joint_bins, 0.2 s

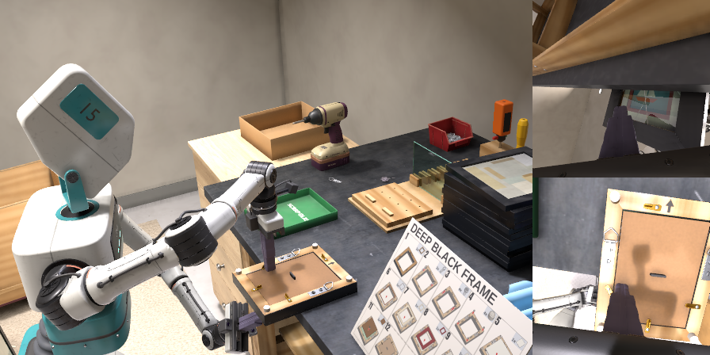R joints 115 12 -105 72 -64 89 -137, 510 -44 965, 0 0 -100, 24 -97 0, 0. L joints 32 9 -82 66 50 64 114, 478 -118 871, 51 -57 64, 16 80 58, 0. Torso joints 270. Base. Camera 357 -1359 1872, 11 89 -45, 98 -16 -8

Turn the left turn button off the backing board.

129 127 129 131 129 127 132 1 128 128 128 128 128 128 128 0 128 128 128 128
